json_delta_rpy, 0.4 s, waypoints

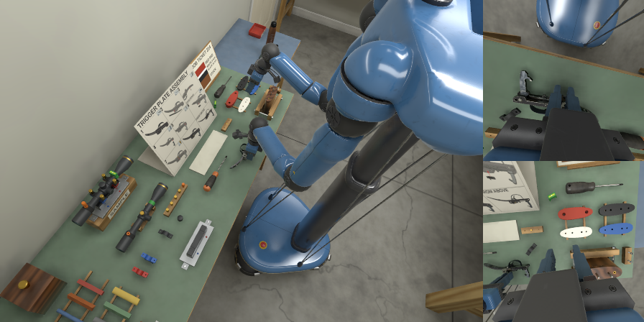R 456 -286 188, 26 1 -97, 9 -100 1, 36. L 323 -30 25, 1 0 -100, -5 100 0, 13. Base. Camera 185 736 1150, 12 -54 -84, -91 -39 12

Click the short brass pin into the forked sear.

{"right": {"position": {"x": 10.1, "y": 32.2, "z": -30.6}, "rotation": {"roll": -4.7, "pitch": 1.8, "yaw": 40.0}, "grip": 0.15}, "left": {"position": {"x": 6.6, "y": 21.9, "z": 43.8}, "rotation": {"roll": -1.8, "pitch": 0.3, "yaw": 13.0}}, "base": {"forward": 0.1, "left": 0.0, "turn_left": 0.0}}
